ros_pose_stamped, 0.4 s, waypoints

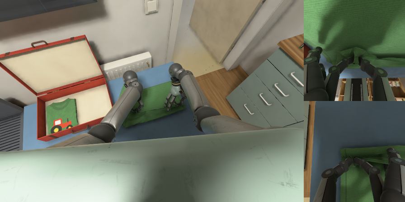R 469 -210 30, -50 -14 -86, -28 96 0, 1, tips 0 -14 146, 23 84 142, 0 4 147, -23 84 142. L 445 70 37, -41 -1 -91, 2 -100 0, 2, tips 0 14 146, 23 -84 142, 0 -5 148, -23 -88 141. Base. Head -5 64. Camera 117 -6 830, 44 -4 -90, -8 -100 0
right_pose: {position: {x: 0.4695, y: -0.2098, z: 0.0303}, orientation: {x: 0.137, y: -0.954, z: 0.036, w: 0.266}}
right_gripper: {position: 0.0009}
right_thumb: {thumb_x: 0.0000, thumb_y: -0.0142, thumb_z: 0.1459}
right_index: {index_x: 0.0230, index_y: 0.0843, index_z: 0.1422}
right_middle: {middle_x: 0.0000, middle_y: 0.0044, middle_z: 0.1475}
right_ring: {ring_x: -0.0230, ring_y: 0.0840, ring_z: 0.1418}
left_pose: {position: {x: 0.4449, y: 0.0704, z: 0.0371}, orientation: {x: 0.977, y: 0.012, z: -0.211, w: 0.001}}
left_gripper: {position: 0.0016}
left_thumb: {thumb_x: 0.0000, thumb_y: 0.0143, thumb_z: 0.1456}
left_index: {index_x: 0.0230, index_y: -0.0838, index_z: 0.1420}
left_middle: {middle_x: 0.0000, middle_y: -0.0050, middle_z: 0.1478}
left_ring: {ring_x: -0.0230, ring_y: -0.0879, ring_z: 0.1407}
base: {forward: 0.0000, left: 0.0000, turn_left: 0.000}
head: {pan: -0.083, tilt: 1.115}

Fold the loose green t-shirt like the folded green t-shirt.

right_pose: {position: {x: 0.4688, y: -0.2100, z: 0.0301}, orientation: {x: 0.137, y: -0.953, z: 0.036, w: 0.266}}
right_gripper: {position: 0.0000}
right_thumb: {thumb_x: 0.0000, thumb_y: -0.0058, thumb_z: 0.1428}
right_index: {index_x: 0.0230, index_y: 0.0841, index_z: 0.1424}
right_middle: {middle_x: 0.0000, middle_y: -0.0061, middle_z: 0.1433}
right_ring: {ring_x: -0.0230, ring_y: 0.0841, ring_z: 0.1417}
left_pose: {position: {x: 0.4440, y: 0.0706, z: 0.0365}, orientation: {x: 0.977, y: 0.011, z: -0.211, w: 0.000}}
left_gripper: {position: 0.0003}
left_thumb: {thumb_x: 0.0000, thumb_y: 0.0056, thumb_z: 0.1425}
left_index: {index_x: 0.0230, index_y: -0.0840, index_z: 0.1419}
left_middle: {middle_x: 0.0000, middle_y: 0.0069, middle_z: 0.1421}
left_ring: {ring_x: -0.0230, ring_y: -0.0918, ring_z: 0.1375}
